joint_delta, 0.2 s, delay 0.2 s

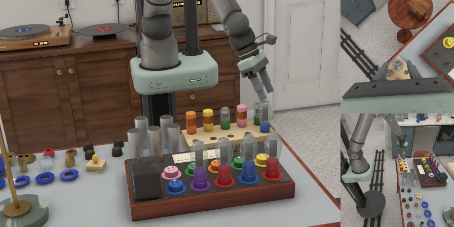R joints -11 26 19 119 11 13 -35, 490 268 155, 27 33 -91, 78 -63 0, 53. Torso joints 510. Base. Camera 1767 -186 675, -91 11 -39, 15 99 -7

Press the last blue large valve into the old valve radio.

R500536501505496460495500 B500500500
